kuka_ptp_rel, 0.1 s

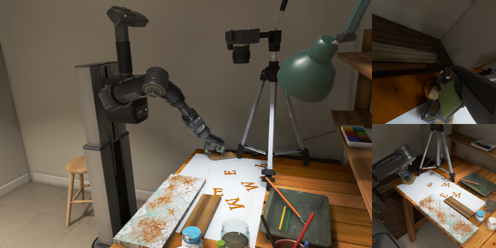R joints 113 14 41 107 46 28 -89, 456 84 761, -1 0 -100, 81 58 -1, 29, tips 18 20 98, 19 80 97, 6 50 68, -12 46 61, -26 44 56. Torso joints 712. Camera 798 -1147 1310, -35 89 -29, 93 36 -5

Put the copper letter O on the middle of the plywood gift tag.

GRIP(13.7)
